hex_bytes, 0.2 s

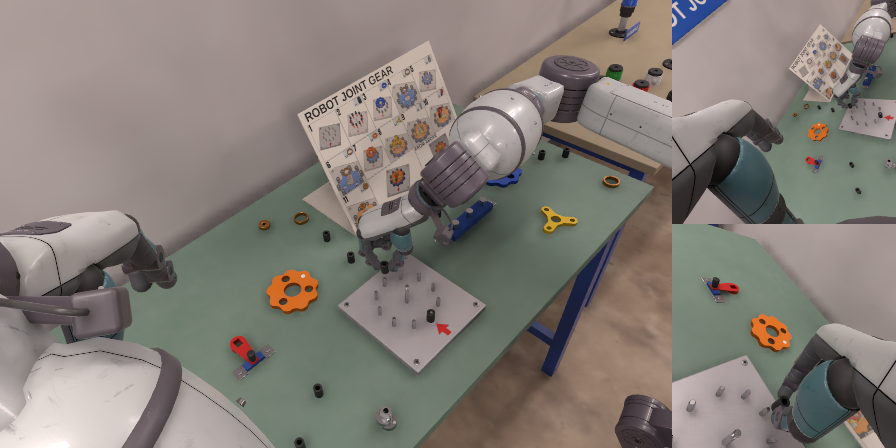R 27 743 640, 1 100 1, -96 0 29, 1, tips 21 43 153, 24 74 154, 9 55 82. L -196 342 227, 0 100 0, 8 0 -100, 119, tips 21 14 152, 30 -130 154, 6 -130 154. Base. Camera 820, -7 70 71, 100 9 0

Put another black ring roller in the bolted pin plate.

84581384480A805819FFF8008008008008008008008017F1800800800800800800000800800800800800800800800800800800800
